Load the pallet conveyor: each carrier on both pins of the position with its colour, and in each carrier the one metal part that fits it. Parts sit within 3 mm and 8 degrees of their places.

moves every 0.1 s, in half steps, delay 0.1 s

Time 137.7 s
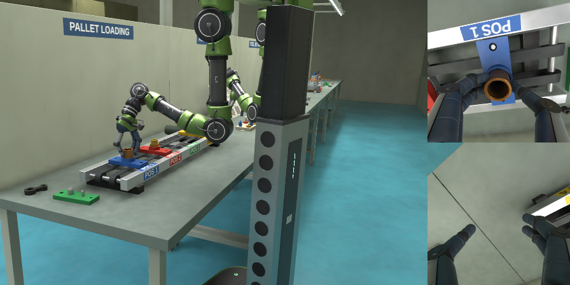C514 R535591777500600500424500435080t500451645i512548647m488548647e560573698 L419602602501600502440502420033t500526645i512476646m488475647e509574596

hold
Lt500488497i500510498m500512497
Lt500496499i500504499m500504499
L503494500t500501500i500499500m500499500
L501488498t500502500i500498500m500498500
L501474498t500503500i500497500m500497500
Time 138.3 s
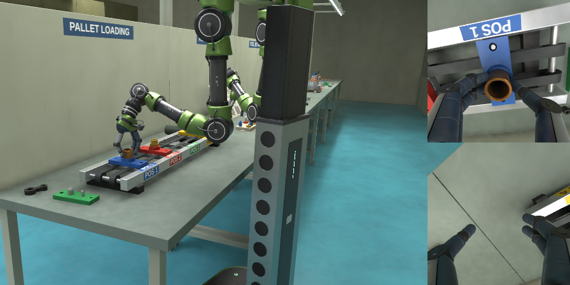C514 R535591777500600500424500435080t500451645i512548647m488548647e560573698 L419602602501600502440502420036t500528645i512475646m488474647e509574596

L501460496t500504500i500496500m500496500
L495454488502496501500t500512500i500486500m500487500
L484454476503494500500t500519501i500480500m500480500
L461454450500488500500t500517501i500481500m500482500
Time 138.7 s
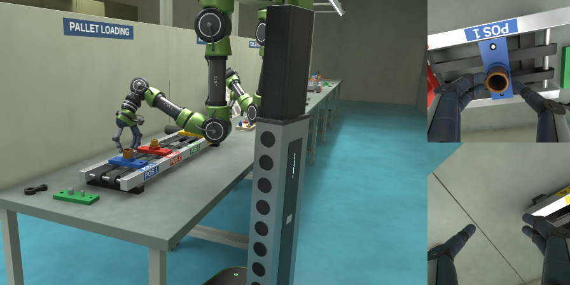C514 R535591777500600500424500435080t500451645i512548647m488548647e560573698 L418596601500600502440502420052t500535645i512466647m488466647e507574596

L441460422500482500500t500511500
L425480398499476502500
L418504384497474500500
L419530380496474502500
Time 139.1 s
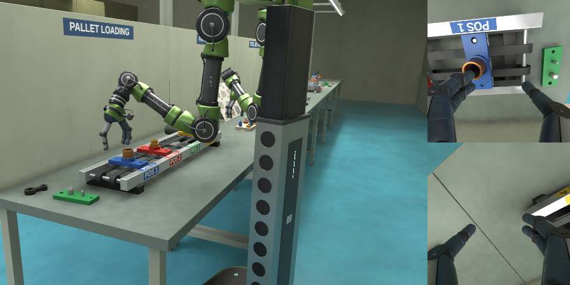C514 R535591777500600500424500435080t500451645i512548647m488548647e560573698 L410591591500600503447502415080t500549646i512452647m488452647e496574598

L422548379494476500500
L426562378496478502500
L429568380497478500500
L438578388499480502500
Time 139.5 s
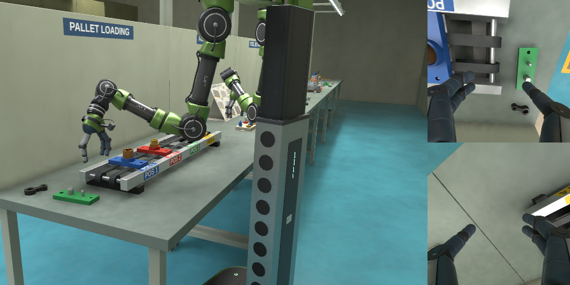C514 R535591777500600500424500435080t500451645i512548647m488548647e560573698 L395599568500600501461501408082t500550645i512451647m488452647e483573596

L446586400499484502500
L462580425499488502500
L477566451
L488540477
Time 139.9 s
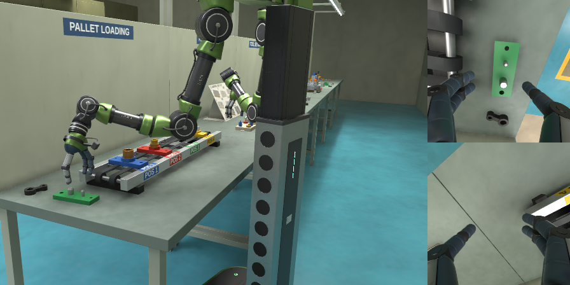C514 R535591776500600500424500435080t500451645i512548647m488548647e560573698 L386611554500600501469501405082t500550645i512451647m488452647e474570591

L497520492
hold
hold
hold
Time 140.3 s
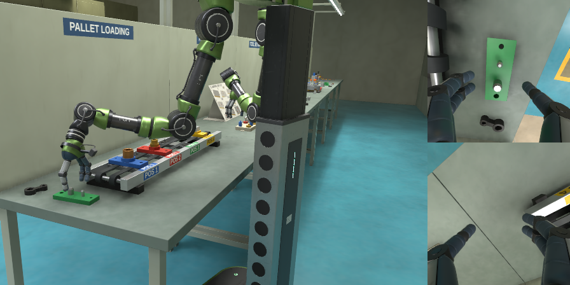C514 R535591777500600501424500435080t500451645i512548647m488548647e560573698 L385616551500600501471501404082t500550645i512451647m488452647e473570590

hold
L503520500t500495500i500505500m500504500
L503540500
L503554500t500495500i500505500m500504500
L500552500t500495500i500505500m500504500
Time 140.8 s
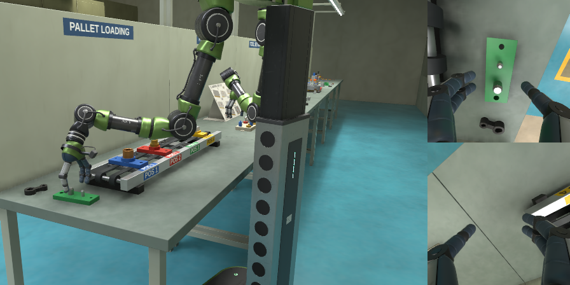C514 R535591776500600501424500435080t500451645i512548647m488548647e560573698 L385618551500600501471500404078t500548645i512453647m488453647e473570590

L500544500t500495500i500505500m500505500
L502534501t500495500i500505500
L503522500t500495500i500505500m500505500
Lt500495500i500505500m500505500
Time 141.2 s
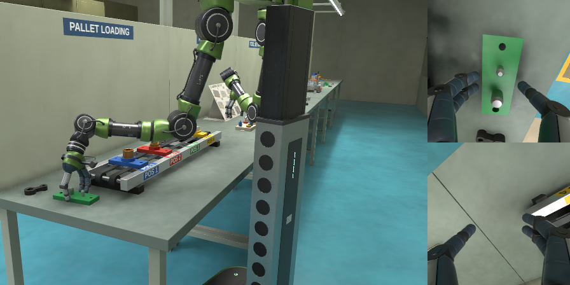C514 R535591777500600501424500435080t500451645i512548647m488548647e560573698 L384627551500600500471500404065t500541645i512459647m488459647e473570590

Lt500495500i500505500m500505500
Lt500495500i500505500m500505500
Lt500499500i500505500m500505500
Lt500501500i500500499m500505500
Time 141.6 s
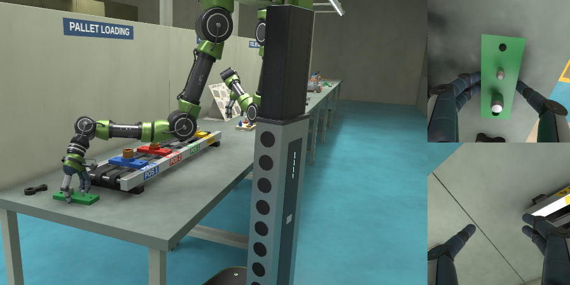C514 R535591777500600501424500435080t500451645i512548647m488548647e560573698 L385628551500600501471501404056t500537646i512464647m488464647e473570590

Lt500499500i500501500m500501500
Lt500492499i500505499m500505499
Lt500484497i500511499m500509498
Lt500480495i500514497m500514497
Li500514498
Li500515498m500514498
Li500515497
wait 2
L502492501
L500482500
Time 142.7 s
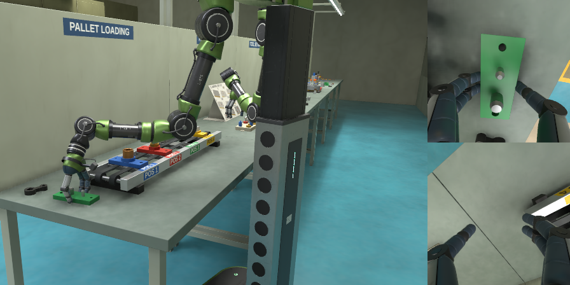C514 R535591777500600501424500435080t500451645i512548647m488548647e560573698 L385629551500600501471501404053t500534645i512465646m488465647e473570590

L497464503500496500500
L491444508503490500500
L479414524509476502500
L466390545515464505500
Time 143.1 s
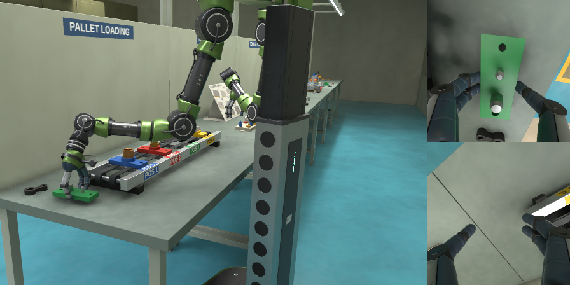C514 R535591776500600501424500435080t500451645i512548647m488548647e560573698 L384624551500600501472501404053t500534645i512465646m488465647e473570590

L460386574522450508500
L455398601525442511500
L457424626529434515500
L461448643531432519500
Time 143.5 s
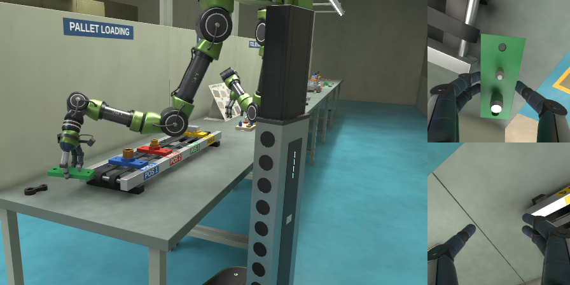C514 R535591776500600501424501435080t500451645i512548647m488548647e560573698 L378607562494599510497510401053t500534645i512465646m488465647e465567590

L467474654531430522500
L475494658532432525500
L486514660532432525500
L500528659533432523500
